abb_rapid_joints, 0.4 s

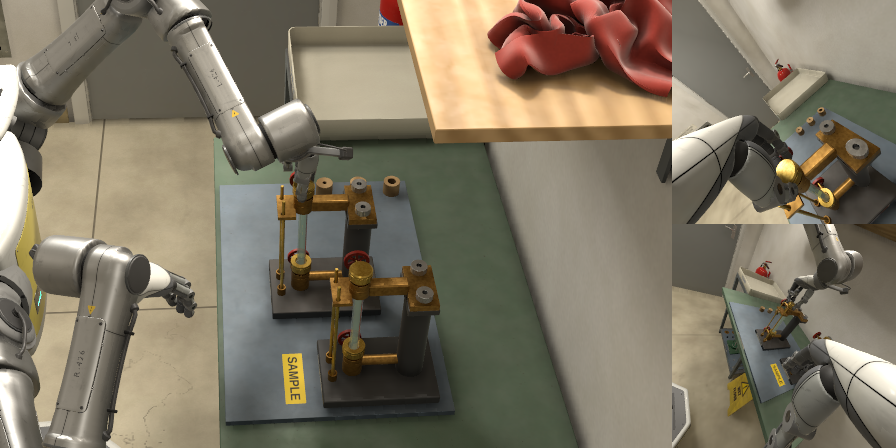R joints 43 89 15 132 -63 93 -153, 313 -261 297, 0 0 -100, 79 61 0, 104, tips 9 -10 133, 25 112 135, 7 113 135, -11 113 131. L joints 140 30 -113 96 124 -96 149, 585 43 278, 1 0 -100, -19 -98 0, 29, tips 15 -28 134, 26 -73 135, 6 -72 135, -11 -44 68. Torso joints 630. Base. Camera 385 -1311 1472, 14 72 -68, 99 -14 5
T_ROB_R: MoveAbsJ [43.1,88.9,14.7,131.8,-63.4,92.8,-152.7], vmax, fine, tool0;
T_ROB_R: g_MoveTo 103.7;
T_ROB_R: Set_thumb [8.8,-10.0,133.1];
T_ROB_R: Set_index [24.9,112.3,134.9];
T_ROB_R: Set_middle [6.5,112.7,135.3];
T_ROB_R: Set_ring [-11.4,113.1,131.3];
T_ROB_L: MoveAbsJ [139.6,30.5,-113.1,95.7,123.8,-95.6,148.5], vmax, fine, tool0;
T_ROB_L: g_MoveTo 28.7;
T_ROB_L: Set_thumb [14.8,-27.9,133.9];
T_ROB_L: Set_index [25.6,-73.2,134.7];
T_ROB_L: Set_middle [6.0,-72.2,135.1];
T_ROB_L: Set_ring [-10.6,-43.5,67.5];
Set_torso [630.4];
Set_base [0.0,0.0,0.0];

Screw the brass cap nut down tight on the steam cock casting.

T_ROB_R: MoveAbsJ [43.4,89.1,14.2,131.8,-63.3,92.5,-152.7], vmax, fine, tool0;
T_ROB_R: Set_thumb [8.8,-9.9,133.1];
T_ROB_R: Set_index [24.9,112.2,134.9];
T_ROB_L: MoveAbsJ [139.1,41.4,-109.9,112.5,103.8,-81.5,126.7], vmax, fine, tool0;
T_ROB_L: g_MoveTo 13.7;
T_ROB_L: Set_thumb [18.5,-60.0,122.3];
T_ROB_L: Set_index [23.7,-58.8,130.1];
T_ROB_L: Set_middle [5.9,-55.7,128.5];
T_ROB_L: Set_ring [-10.6,-44.6,62.5];
